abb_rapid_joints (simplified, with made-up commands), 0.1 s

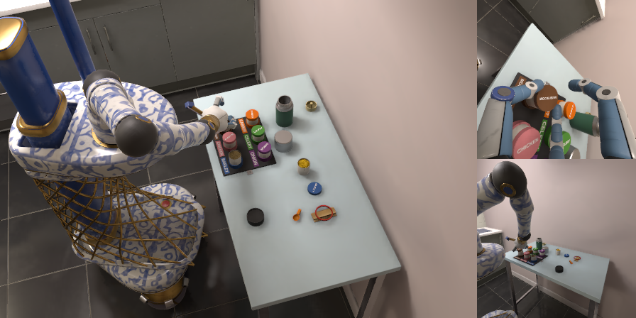R joints 59 64 51 138 30 12 -81, 351 159 828, 5 81 -58, 86 26 43, 48, tips 0 -32 146, 27 15 145, -28 17 146. Torso joints 522. Camera 634 -973 2139, -12 58 -80, 99 13 -6
MoveAbsJ [58.7,64.5,50.8,138.5,29.8,12.4,-80.6], v10, fine, tool0;
g_MoveTo 47.5;
Set_thumb [0.0,-31.9,146.5];
Set_index [26.6,14.8,145.4];
Set_middle [-28.2,17.0,146.2];
Set_torso [521.9];

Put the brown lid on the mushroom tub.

MoveAbsJ [55.0,62.3,50.0,136.9,31.2,13.5,-77.6], v150, fine, tool0;
g_MoveTo 44.3;
Set_thumb [0.0,-30.5,145.8];
Set_index [27.2,15.6,145.9];
Set_middle [-26.5,14.1,145.6];
